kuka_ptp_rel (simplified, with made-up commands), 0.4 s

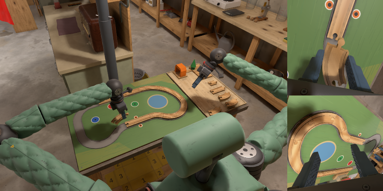R joints 76 81 -57 121 126 -82 1, 581 -373 207, 0 61 -79, -65 60 46, 56. L joints 110 43 -100 123 105 -79 172, 614 82 129, 0 -11 -99, -100 -8 1, 40. Torso joints 445. Base. Camera -121 265 965, 67 -29 -68, -41 -91 -2

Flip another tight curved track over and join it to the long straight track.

R: PTP_REL {A1 -0.63, A2 2.33, A3 -0.14, A4 -1.29, A5 -3.65, A6 -4.79, A7 -12.97}
L: PTP_REL {A1 16.01, A2 -7.80, A3 -21.17, A4 -0.50, A5 6.53, A6 12.09, A7 0.38}
L: GRIP(24.5)
